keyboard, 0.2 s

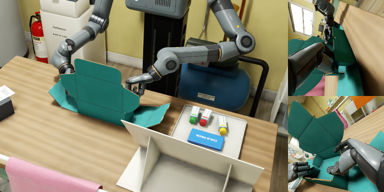R -200 933 1148, 90 25 -36, -39 9 -92, 37, tips 22 10 124, 27 83 125, 6 44 75, -13 40 67. L -21 946 1103, -22 83 -51, 97 15 -19, 0, tips 11 -39 122, 24 -48 124, 6 -45 63, -14 -43 56. Base. Camera 1001, 2 64 77, 100 -3 0

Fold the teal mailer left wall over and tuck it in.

R> x17 thumb 1 10 -1 index -1 -11 -1 middle 0 -1 -3 ring 0 0 -3 L> a2 r9 j1
